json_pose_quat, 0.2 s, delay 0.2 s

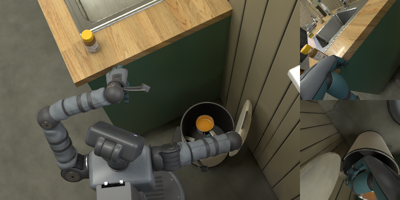R 208 -400 495, 58 -80 -14, -16 6 -99, 0, tips 15 40 123, 22 51 125, 7 52 125, -13 52 122, -28 49 109. L 320 -52 1007, 0 0 -100, -100 0 0, 96, tips 15 12 123, 21 -106 124, 4 -106 125, -13 -107 122, -28 -104 102. Camera -308 -238 2508, 35 6 -93, -9 -99 -10
{"right": {"position": [0.208, -0.400, 0.495], "rotation": [0.171, -0.266, 0.707, -0.633], "gripper": 0.000, "thumb": [0.015, 0.040, 0.123], "index": [0.022, 0.051, 0.125], "middle": [0.007, 0.052, 0.125], "ring": [-0.013, 0.052, 0.122], "little": [-0.028, 0.049, 0.109]}, "left": {"position": [0.320, -0.052, 1.007], "rotation": [0.000, -0.707, 0.707, 0.001], "gripper": 0.096, "thumb": [0.015, 0.012, 0.123], "index": [0.021, -0.106, 0.124], "middle": [0.004, -0.106, 0.125], "ring": [-0.013, -0.107, 0.122], "little": [-0.028, -0.104, 0.102]}}

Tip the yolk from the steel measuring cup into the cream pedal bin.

{"right": {"position": [0.209, -0.402, 0.496], "rotation": [0.172, -0.271, 0.704, -0.634], "thumb": [0.018, 0.075, 0.104], "index": [0.019, 0.029, 0.113], "middle": [0.005, 0.035, 0.115], "ring": [-0.012, 0.046, 0.119]}, "left": {"position": [0.320, -0.052, 1.005]}}
